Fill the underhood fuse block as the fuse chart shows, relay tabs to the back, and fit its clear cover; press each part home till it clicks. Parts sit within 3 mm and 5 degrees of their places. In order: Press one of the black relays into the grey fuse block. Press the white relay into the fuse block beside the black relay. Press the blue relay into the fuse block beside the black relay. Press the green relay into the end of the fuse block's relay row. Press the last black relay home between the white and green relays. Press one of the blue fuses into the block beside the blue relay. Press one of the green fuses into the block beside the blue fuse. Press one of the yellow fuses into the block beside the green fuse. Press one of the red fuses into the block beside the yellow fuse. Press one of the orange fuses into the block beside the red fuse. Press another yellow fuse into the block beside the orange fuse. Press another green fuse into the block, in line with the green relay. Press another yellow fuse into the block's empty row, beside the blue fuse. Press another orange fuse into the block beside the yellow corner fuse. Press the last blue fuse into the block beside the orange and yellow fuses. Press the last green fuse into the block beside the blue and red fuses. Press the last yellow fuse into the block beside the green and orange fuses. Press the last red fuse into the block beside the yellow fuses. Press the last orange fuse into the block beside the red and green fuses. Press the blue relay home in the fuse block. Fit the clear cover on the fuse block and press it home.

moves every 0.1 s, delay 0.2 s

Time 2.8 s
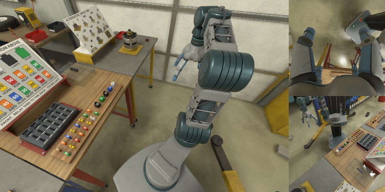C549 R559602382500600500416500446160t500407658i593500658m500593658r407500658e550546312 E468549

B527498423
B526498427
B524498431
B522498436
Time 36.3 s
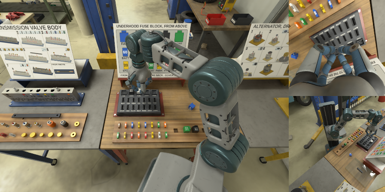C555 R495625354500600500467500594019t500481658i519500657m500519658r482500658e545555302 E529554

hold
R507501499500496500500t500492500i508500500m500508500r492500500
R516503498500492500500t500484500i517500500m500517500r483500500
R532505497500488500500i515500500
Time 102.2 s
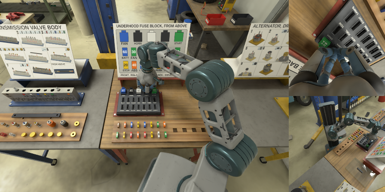C554 R505643366500600501400500497002t500490659i510500658m500511659r491500659e547563310 E529554

hold
hold
R499507501
R499500501
R499493501
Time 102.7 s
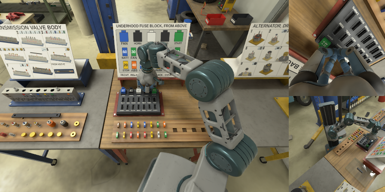C555 R505643366500600501400500498000t500491658i508500658m500510658r492500658e547563310 E529554

R499487501t500530479i461500467m500460466r541500465
R500487500t500520486i472500478m500471478r529500477
R500493500t500499496i497500494m500495493r504500493
R500497500t500485500i515500500m500514499r485500499
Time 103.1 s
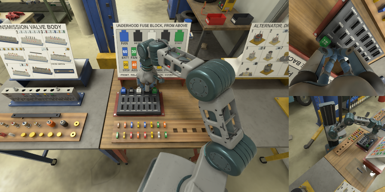C555 R505640366500600500400500497000t500491658i509500658m500510658r492500658e547562309 E529554

Rt500485500i517500501m500515500r483500500
Rt500488501i514500502
hold
R500500500
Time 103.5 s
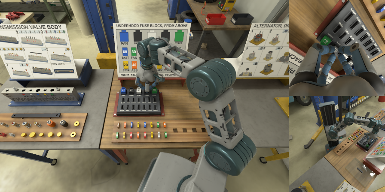C555 R505639366500600500400500497026t500477657i522500657m500522657r479500657e547561309 E529554

hold
hold
R498500494500504500500t500502499i496500498m500497499r503500499
R495501486500509500500t500506497i489500495m500490496r510500496
R490503473500515500500t500503499i495500498m500496498r504500498
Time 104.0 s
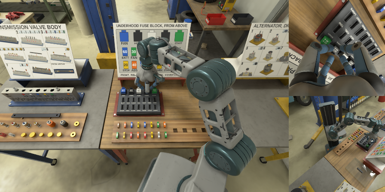C555 R505639366500600500400500498032t500474657i526500658m500525657r474500657e547561309 E529554

R485504464500519500500t500506498i491500496m500491496r509500496
R482505456500521500500t500509496i486500493m500486493r514500493
R482505453500522500500t500509496
R482506452500522500500t500493503i511500505m500510505r490500505e500495478
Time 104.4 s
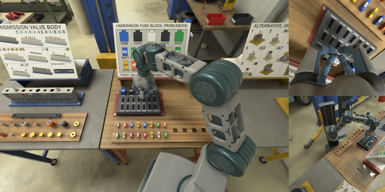C555 R500640353500600500402500521017t500481655i516500653m500517654r483500654e547558303 E529554

R481507453499521500500t500490505i514500507
R481508453499521500500
R481508454499521501500
R484510458499517500500
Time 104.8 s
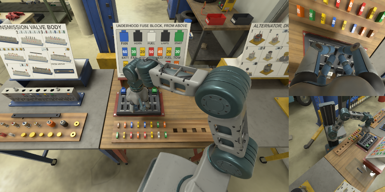C555 R492643333500600500414500551025t500477657i521500656m500521656r479500656e547556294 E529554

R487510465500512500500
R490510476500507500500
R494508486
R498506494
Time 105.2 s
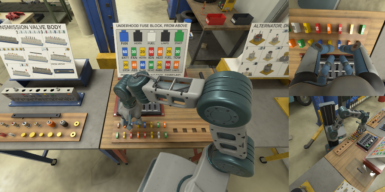C555 R486647317500600501427500568028t500476657i524500657m500523657r476500657e545554287 E529554

R499503498
hold
R500500500
hold
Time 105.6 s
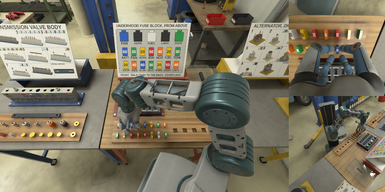C555 R484649314500600500428500569029t500476657i524500657m500523657r476500657e544554286 E529554

hold
R499507501
R499513502
R499515502
R500513501
R500508500
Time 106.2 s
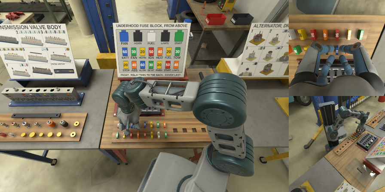C555 R484652315500600500428500569029t500476657i524500657m500523657r476500657e543555287 E529554

hold
hold
Rt500504500i495500500m500496500r505500500
hold
